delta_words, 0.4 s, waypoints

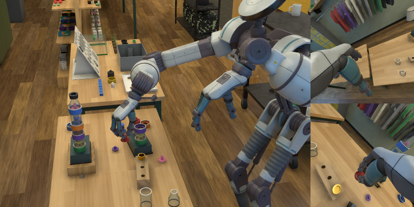R -152 933 1536, -1 100 -1, -84 -1 -54, 13, tips 22 38 153, 34 70 155, 9 72 154. L 188 620 1106, -1 100 -1, 90 1 43, 119, tips 22 14 152, 30 -130 154, 6 -130 154. Base. Camera 1123, 0 45 89, 100 1 0

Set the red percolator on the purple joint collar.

R right 64 up 38 away 140 cw 4 tipright 1 close 13t501506498i499498499m500497499 L down 1 tipaway 0 B500500500
